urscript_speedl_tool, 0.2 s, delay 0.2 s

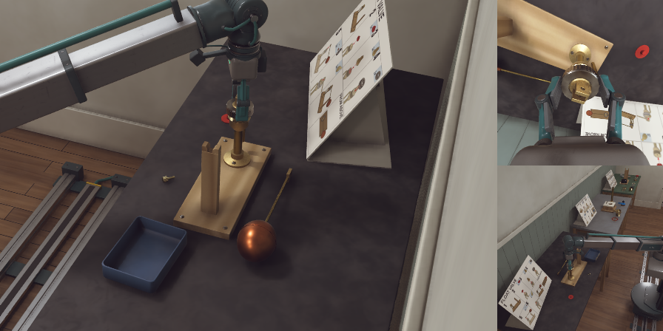R 31 930 1350, 0 100 0, -13 0 99, 57. Camera 1092, 3 63 78, 100 -5 0

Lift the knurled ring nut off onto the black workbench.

speedl(in_tool([0.000, 0.000, -0.098, 0.00, 0.00, 0.00]), a=5)
rq_move(130)
